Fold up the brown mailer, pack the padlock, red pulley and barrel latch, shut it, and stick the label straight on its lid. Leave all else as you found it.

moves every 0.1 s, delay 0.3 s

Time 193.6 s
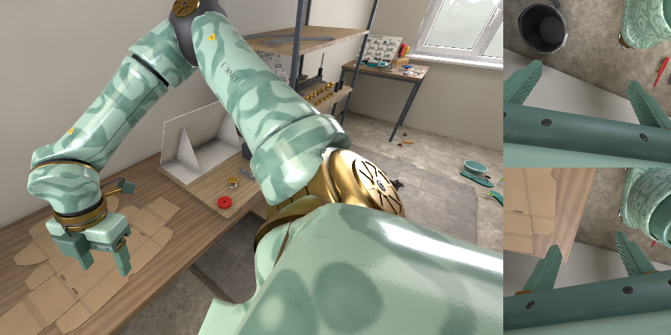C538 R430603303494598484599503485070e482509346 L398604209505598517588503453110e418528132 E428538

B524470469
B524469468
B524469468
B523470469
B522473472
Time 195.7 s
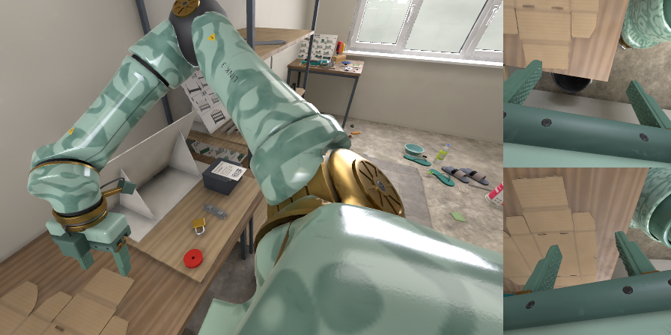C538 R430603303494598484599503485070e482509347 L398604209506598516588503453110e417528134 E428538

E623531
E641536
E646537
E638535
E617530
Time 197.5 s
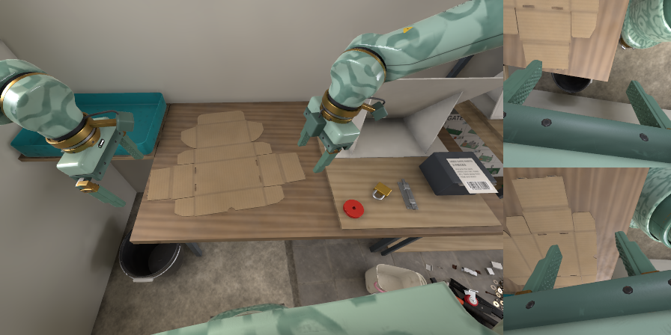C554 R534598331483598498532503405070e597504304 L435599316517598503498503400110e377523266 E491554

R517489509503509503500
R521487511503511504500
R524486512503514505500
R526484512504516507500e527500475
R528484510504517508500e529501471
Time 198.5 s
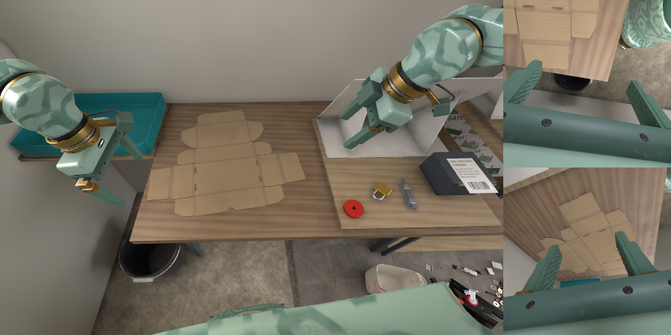C554 R555585341467593519487515402070e619505285 L435599316517598503498503400110e377523265 E491554

R506489501502517522500e524542467
R498490501501515524500e518549472
R490494500499513525500e512555478
R489506499496510521500
R488519496493506515500e498554494
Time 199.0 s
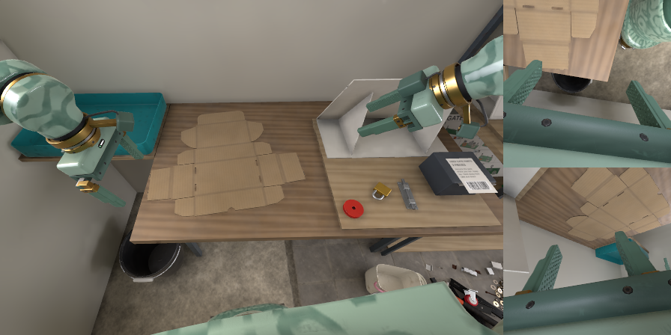C554 R563579343446576537451507413070e634522267 L435599316517598503498503400110e377523266 E491554

R481526494491501511500e494556502
R466527493491496510500e488551514
R456526492491494508500e484541521
R449521490492491507500e480535526
R442517486492488505500e476530532
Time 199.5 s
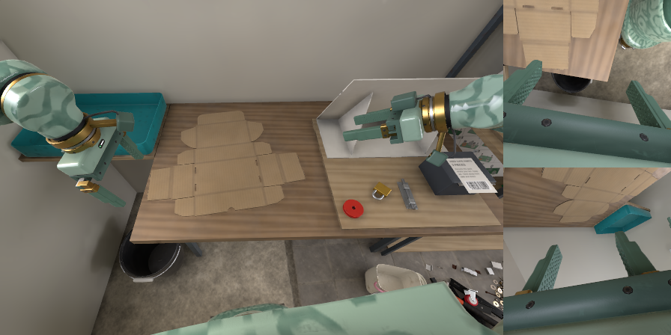C554 R555586341429560536443481420070e636549261 L435599316517598503498503400110e377523266 E491554

R437513482494485503500e472523538
R436510479496483500500e469516541
R439508476497482497500e467508543
R444507473498481494500e465500543
R450508472500480492500e464493543
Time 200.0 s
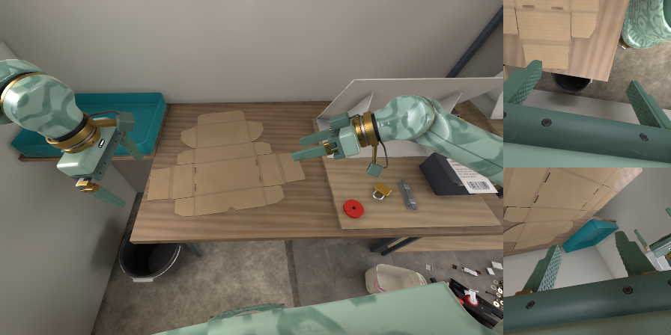C554 R525596334418556512463465414070e624567276 L435599316517599503498503400110e377523266 E491554

R458509472503480489500e464486541
R467511474505482487500e465480538
R476513477506483486500e465475533
R485515481507484484500e466472529
R493515487508486483500e467469526
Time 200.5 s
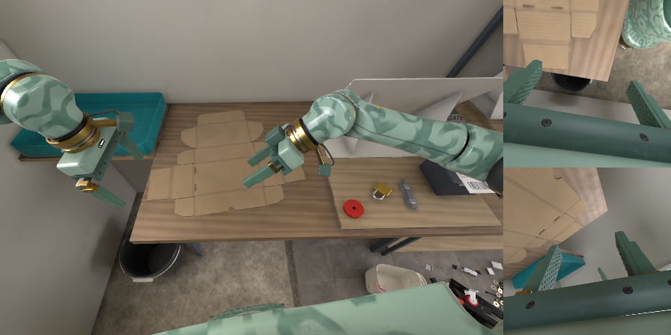C554 R497601320428568484491468406070e605566299 L435599316517599502498503400110e377523266 E491554

R500515493509488483500e470468521
R505513499510490483500e472467517
R509511503510491484500e475469513
R512510506510493485500e477470510
R514508509509494486500e480472507
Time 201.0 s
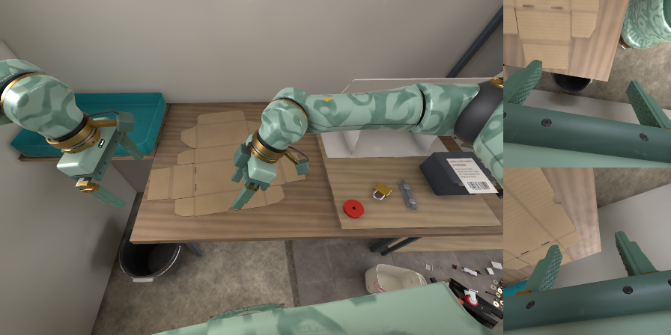C554 R492609313457588480509482402070e588552314 L435599316517598502498503400110e377523266 E491554

R514505511508495487500e482475505
R513503510508496489500e486479503
R511502509507498491500e488483502
R509501508505499494500e491487501
R506500506503499496500
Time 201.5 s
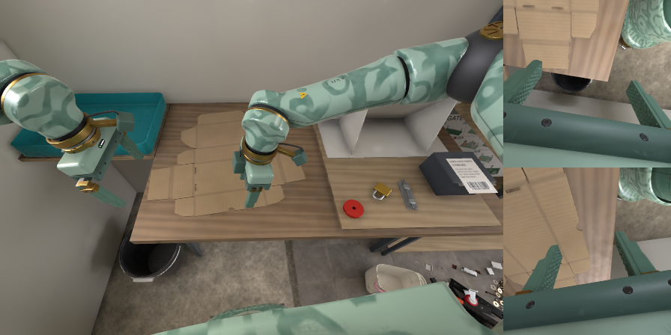C554 R498614317483598492517495402070e576536319 L435599316517598502498503400110e377523266 E491554

R503499503
R501499500501500499500
hold
hold
hold
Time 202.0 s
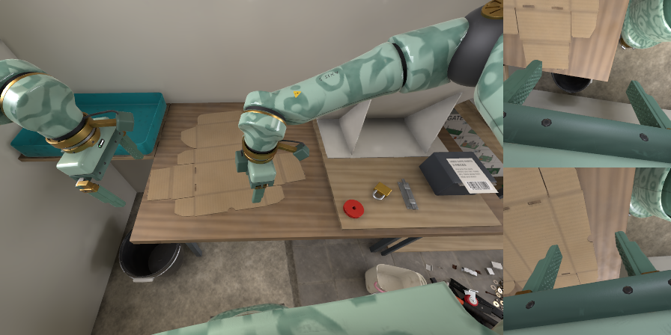C554 R501614320491600498519500402070e573530319 L435599316517598503498503400110e377523266 E491554

hold
R498506500500500499505 L513507514500498498494
R496511501501500498510 L526515529500497496487
R495514502502501498500 L533519536500497496500
R496514503502501498505 L533518536500496496494
R496513501502501498500 L533518535500496495500
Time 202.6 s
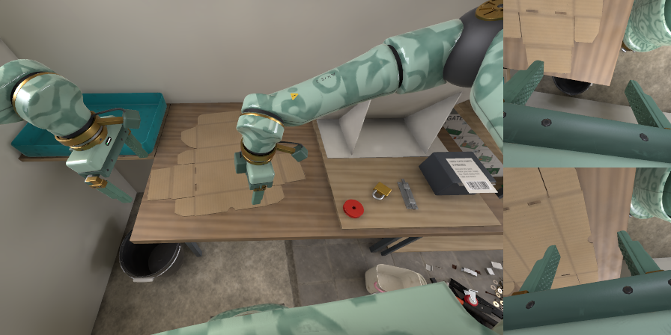C554 R501616321493600499519501402080e571531320 L439601320519598503500503400097e379524268 E491554

R495513501502501498505 L532518535500496495493
R495513501 L532518536501496495500
R496514501501501499503 L533518536501496495494
R497513501501501498500 L533518536501496495500
R497513501502500498500 L532518536501496495494
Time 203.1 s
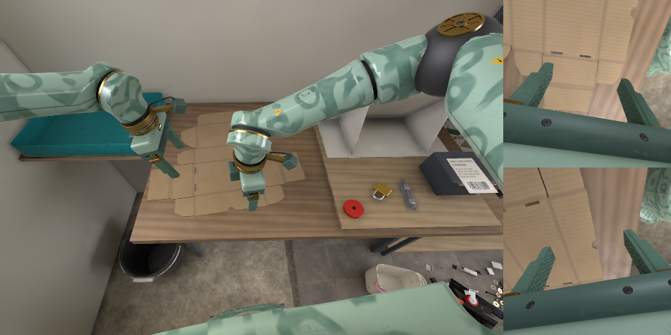C554 R498623322496600502517503402090e565535320 L456611339527596503507501400084e394533285 E491554

R497514500 L531519535501496495500
R498514500 L529522532501497496500
R499514500 L522529523501498497500
R500514500 L514536515501498498500
R500514499 L506539507
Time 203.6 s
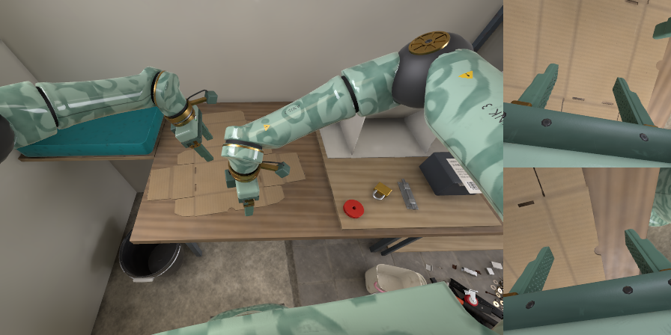C554 R496631322499600504516504401093e560540320 L473621358535594504514500401072e414545296 E491554

R500514499 L502538502501500500497
R500512500 L500531500501500500497
R500510499 L501522499
R500508500 L503511496
R500507500 L505505492
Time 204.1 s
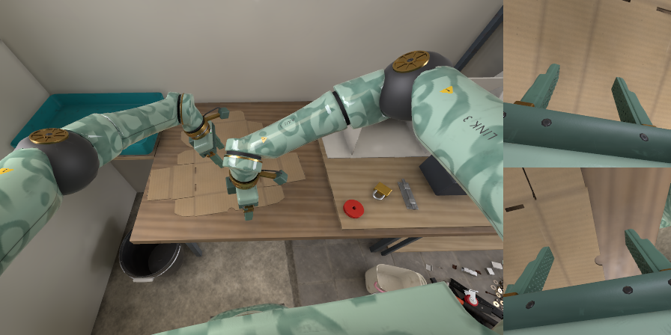C554 R496639322499600504516504401093e558545319 L478640363537593505515499401069e433560297 E491554

R500506501 L508505488
R500505500 L509505486
R500504500 L510505485
R500504501 L509505486
R500504501 L506505491
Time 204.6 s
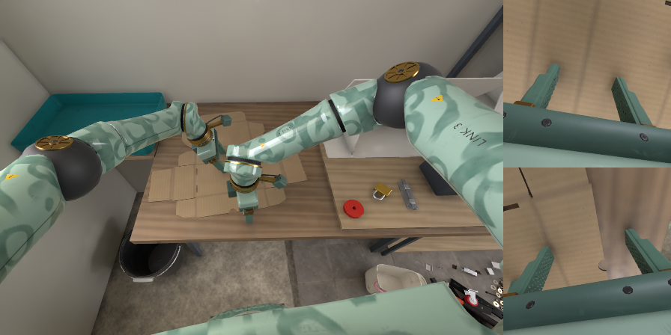C554 R496643323499600504516504401093e558548319 L479643361537593506516500401068e433563296 E491554

R501506501 L504505495
hold
hold
R500496505502500500500
R499489508
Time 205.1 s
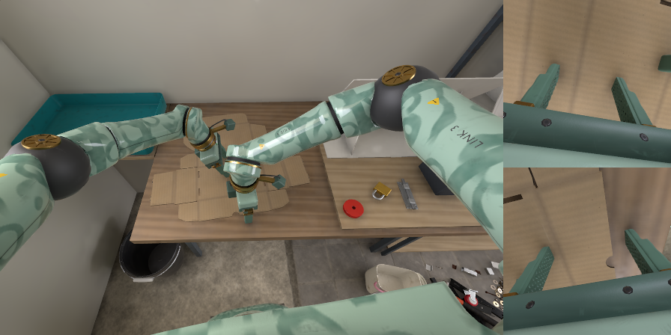C554 R496644323499600503516503401093e557550319 L482643358537593507516501401069e430562297 E491554

R498496508 L502505497
R499509504
R500510501
hold
hold
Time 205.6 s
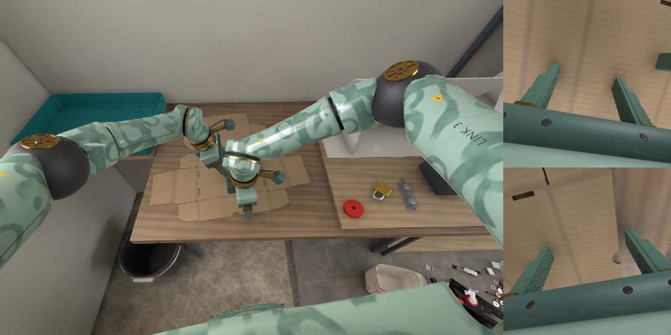C554 R496643325499600504516504401093e557548319 L482643358537593506516501401069e429562296 E491554

R501502504 L501507498
R501500506 L500508499
R500500507 L500509499
R500499506501500500497
R499497505
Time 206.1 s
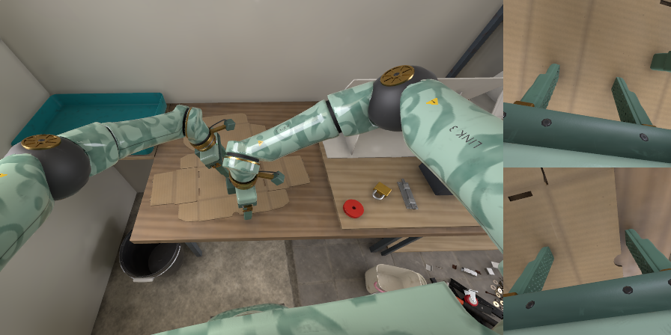C554 R496644326499600503517504401093e556550319 L482643358537593506516500401069e430562297 E491554

R499494504500500500496
R499490506
R499487508
R498484510
R497482511
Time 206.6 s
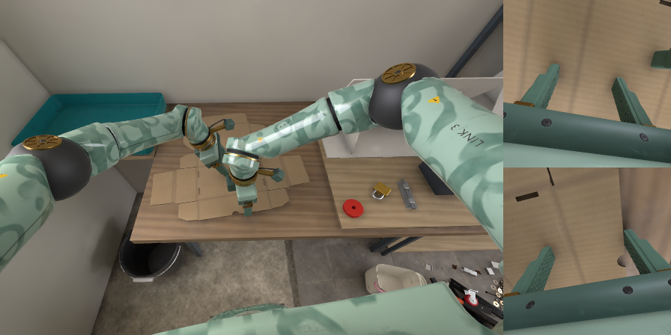C554 R496642327499600504517504401090e556549320 L481643358538592507516500401069e430562297 E491554

R499488506500500500497
hold
R500500501500500500497
hold
R500500501500500500497
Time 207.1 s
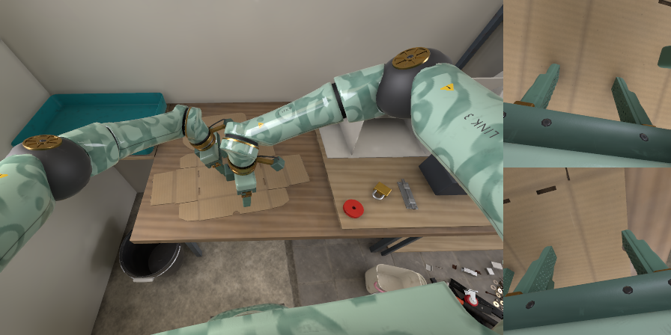C554 R495636331499600504516504401086e557544320 L481643358538592507516501401069e430562297 E491554

hold
R501505496500500500515
R503515487500499500500
R503521486
R502521493500499500500
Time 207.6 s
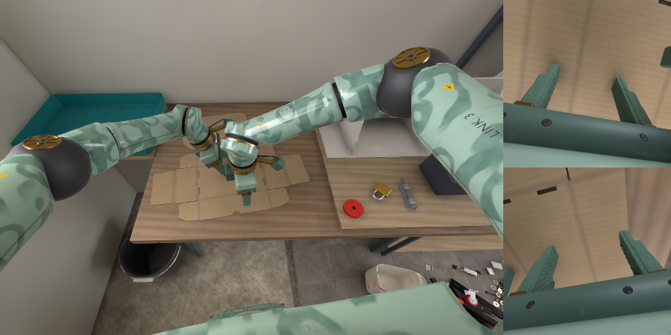C554 R495636331499600505516505401082e557544320 L481643358538592507516500401069e430562297 E491554

R500515500
hold
R500503501
hold
hold
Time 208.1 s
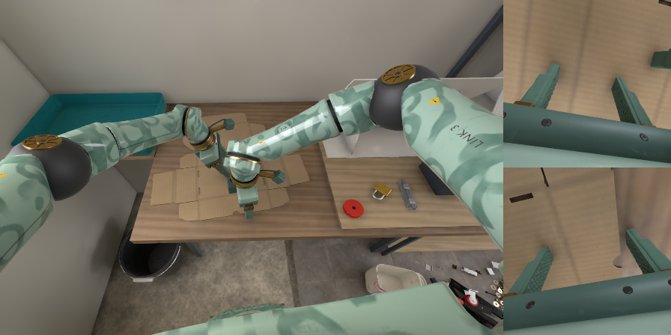C554 R496644326499600504518504402095e557549319 L481643358538592507516501401069e430562297 E491554

R499501504
R499500506
R499500507
R499499506501500500497
R499497505
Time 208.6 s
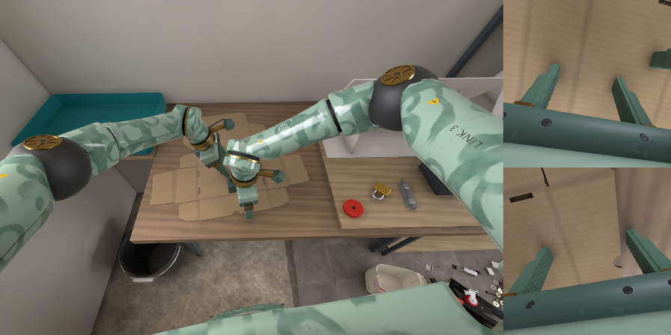C554 R496644327499600504518504402095e556550319 L481643358538592507516501401069e430562297 E491554

R499494505501500500497
R499490507
R498487509
R497484511
R497482513
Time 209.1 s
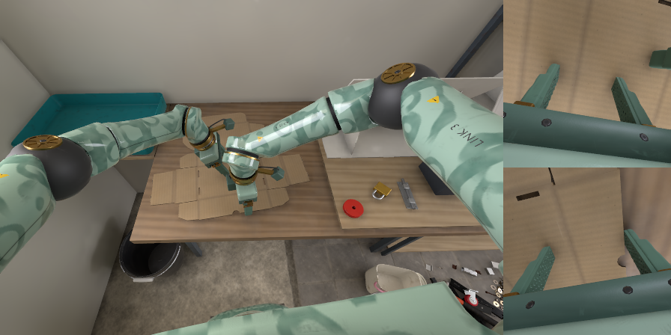C554 R496642328500600504518504402091e556549319 L481643358538592507516501401069e430562297 E491554

R499489507500501500497
R500496502
R500499500500500500497
hold
R500500501500500500497
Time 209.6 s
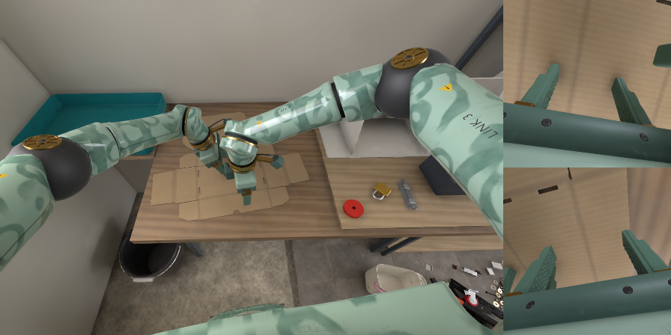C554 R495636332499600504517505402086e557544320 L481643358537592507516501401068e430562297 E491554

hold
R501506495500499500515
R503515485
R504521484
R502521493
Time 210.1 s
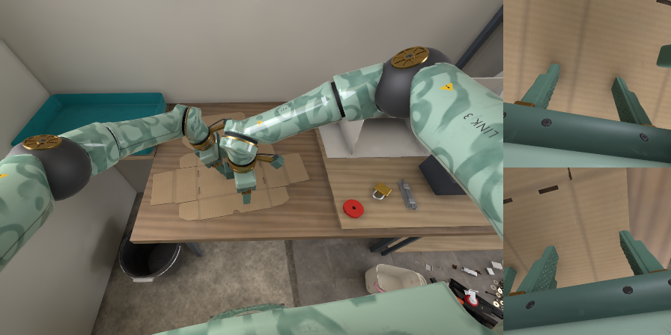C554 R495635332499600505518505402080e557544320 L481643358537592507516501401068e430562297 E491554

R500515499
R500507501
hold
hold
R500502504
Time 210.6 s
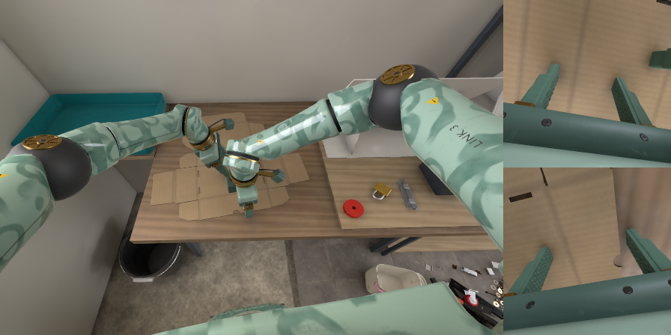C554 R496644327499600504518504402095e556549319 L481643358537592507516501401068e430562297 E491554

R499500506
R499500508
R499499507501500501497
R499497505
R499494506
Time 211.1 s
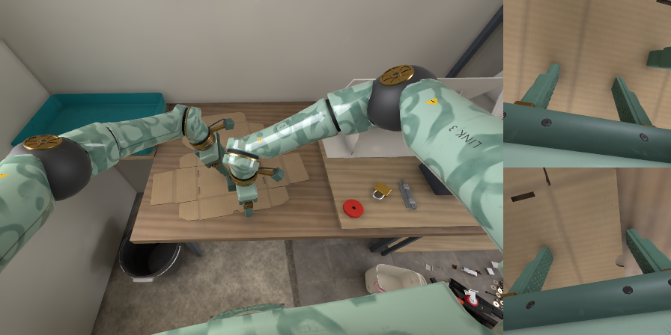C554 R496644328499600504518504402095e556550319 L481643358537592507516501401068e430562297 E491554

R499491508
R498487510501500500500
R498483512
R497481513
R499489506500500500497
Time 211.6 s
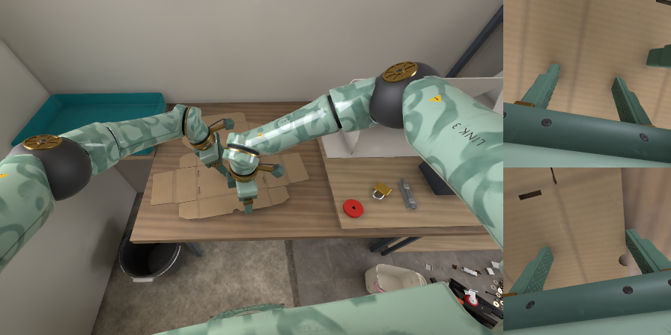C554 R496641329499600503519503402094e557548320 L481643358537592507516501401068e430562297 E491554

R500496503
R500500501
R500500501500500500497
hold
R500500500500500500497
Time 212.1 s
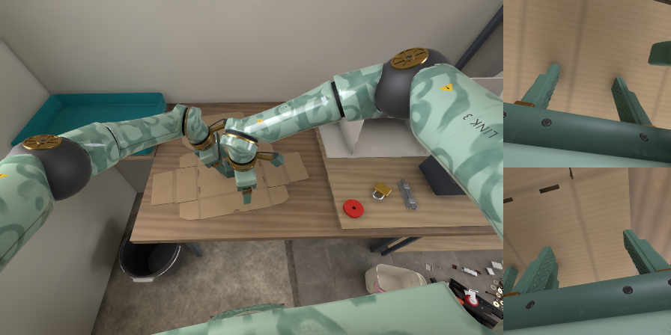C554 R495635333499600504519504402089e557544320 L481643358537592507516501401068e430562297 E491554

hold
R500500500500500500497
hold
R500501499 L502509495
R502502490 L503509487
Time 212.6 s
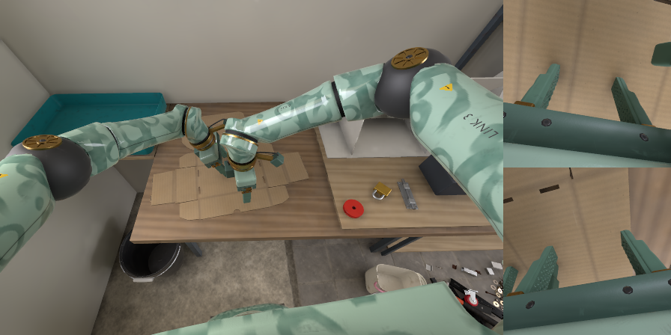C554 R495635333499600504519505402080e557544320 L481643358537592507516501401068e430562297 E491554

R505504479500500500504 L505509478
R506504473 L506509472499501501503
R506504472500499500503 L506509471
R506504472 L506509471
R506504472499500500504 L506509471499500500500
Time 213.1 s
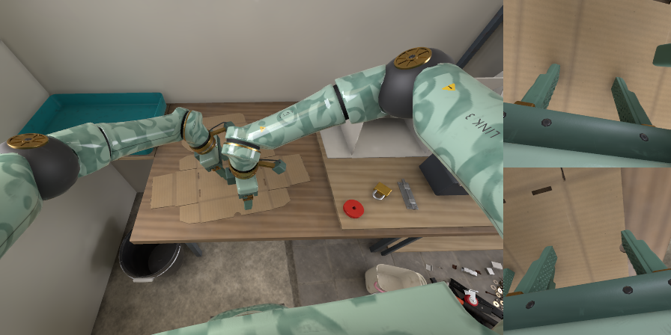C554 R496637327499600505519505402084e558544320 L482643354537592507516501401067e426561296 E491554

R506504472 L506509471e489497497
R506504472500500500504 L506508471
R506504472500499500500 L505508471
R505504474 L505508473
R503502484 L503508480
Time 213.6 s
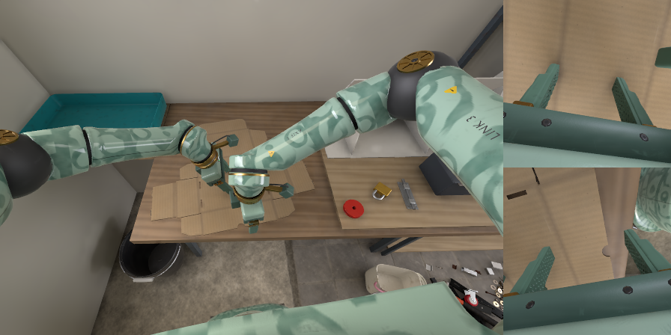C554 R499639312499600505519505402096e560545320 L485643342537593507516501401070e418558295 E491554

hold
R500500500
R500500500
L501506497
L498499507499499500500
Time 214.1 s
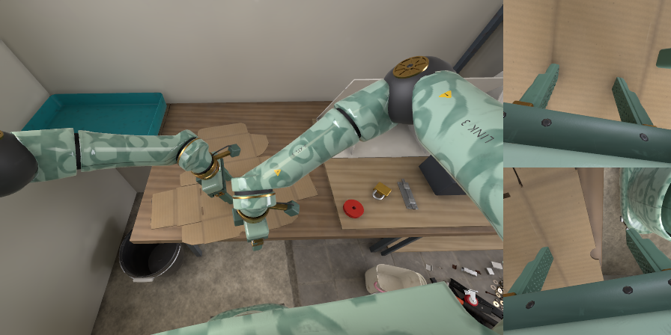C554 R501640304499600505520505402095e560547320 L486643334537593507516501401070e415556294 E491554

L495491521499498500500
L493492535500496500500
L492499537500496500500
L495509524500497500500
L498513508
L501510493
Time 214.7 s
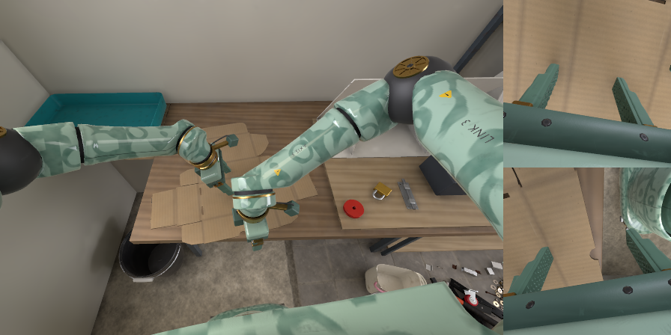C554 R501640303499600505520505402095e560547319 L484640342537593507519500402071e417556295 E491554

L502508484
L504508478
L505508476
L505508476
L505508477
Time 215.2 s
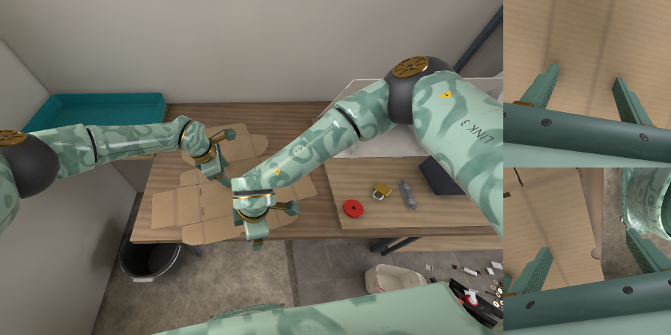C554 R501640303499600505520505402095e560547319 L483643347537592509522501402069e419559295 E491554

L503508483
hold
hold
hold
R500500501 L501508495
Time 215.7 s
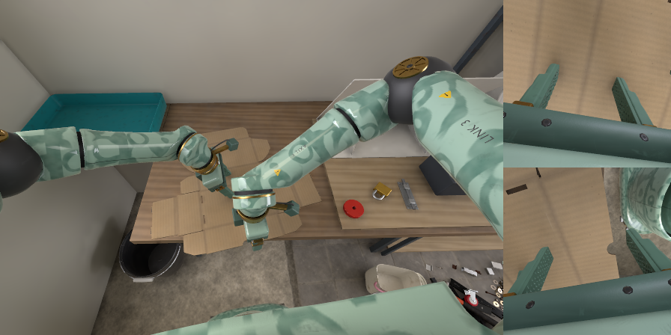C554 R501640303499600505520505402095e560547319 L485643339537592509522501402070e416557294 E491554

R499500502 L500508497 B498499501
R499500503500501500500 L500508499499501501500 B496497502
R498500504 L499508500 B495496504
R497500506500501500500 L499508502499502500500 B493495505
R496500508500501500500 L498508504 B491493505
R496500509500501500500 L498508505499502501500 B490492506
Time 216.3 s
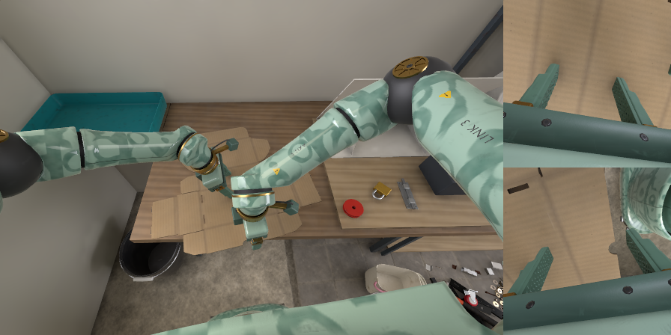C554 R501640304499600505519505402095e560547320 L485643339537592509522501402070e416557294 E491554

R496500511500501500500 L499508506499502501500 B489492507
R495500512500502500500 L499508507 B488491508
R494499511500502500500 L498508508500502500500 B488491508
R495500511500502500500 L499508508 B488490508
R495500512 L499508509499502500500 B488490508
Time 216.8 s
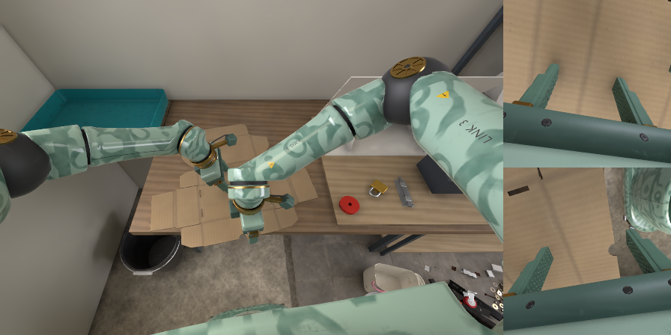C554 R498640309499600504517504402095e559547319 L483643344537593508519500402071e418558295 E491554

R495500512500502500500 L500508509 B487491508
R496500512 L500508509500501500500 B488492507
R496500511 L500508507500501500500 B489492507
R497500509500501500500 L501508506499501500500 B490492506
R497500508 L501508505499501500500 B491493506
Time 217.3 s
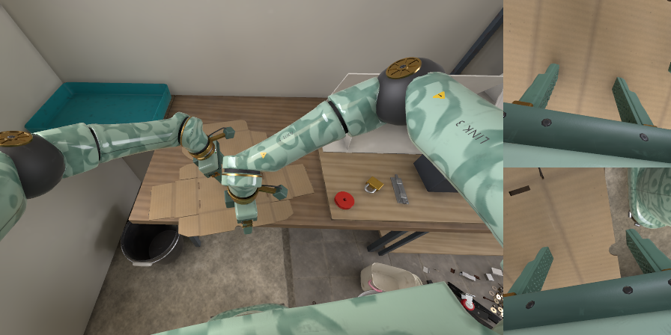C554 R496640315500600504514504401095e557547320 L481643351537593506516500401071e422560296 E491554

R498500506501501501500 L502508503 B493495505
R498500506501501501500 L502508502500501500500 B495496503
R498501504500501500500 L502508500 B497497502
hold
hold
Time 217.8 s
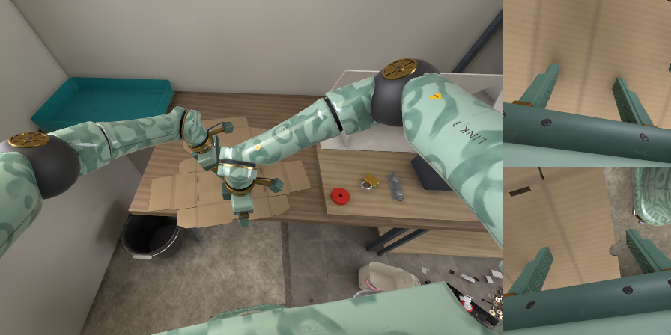C554 R494640319499600505512505401095e556547320 L480643355537593506514500401071e426561296 E491554

hold
R503506502504498502500 L500505500500500500500
R506511504508496504500 L500509500
R505511505509497504500
R501507506509498504500
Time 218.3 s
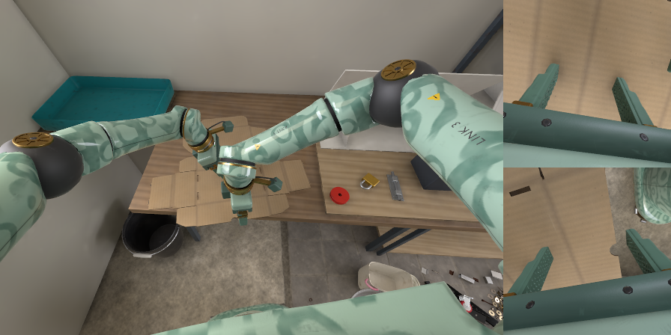C554 R493640320499600505511505401095e556548319 L480643356537593505513501401071e427561296 E491554

R499501506512499505500
R499496506514499507500
R499490505512499506500
R499485505507499503500
R499482506504499501500
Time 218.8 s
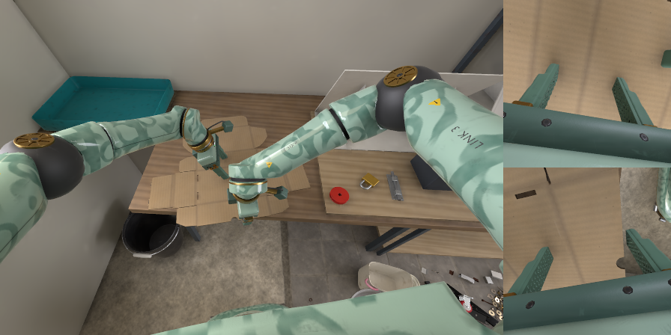C554 R495644323491597522515523404095e558550319 L480643356537593505513500401071e428561297 E491554

R499481509502500501500
R498481514
R497481518501500501495 L500510499
R496481522501499503500
R496484524501499504474
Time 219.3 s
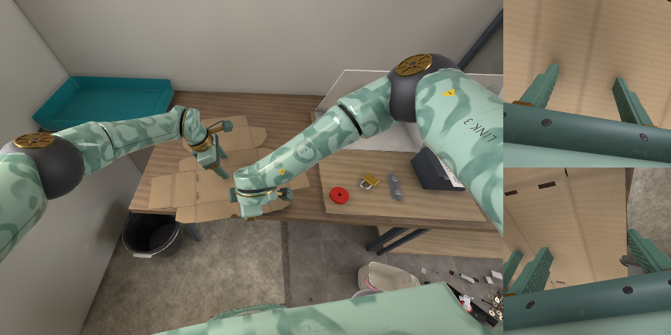C554 R494636325485593534514536408097e561545320 L480643357537593506514501401071e428561297 E491554

R496491523500499505500
R497499519500499505476
R498506516498498504500
R498511515496498504486
R498515512496499503500
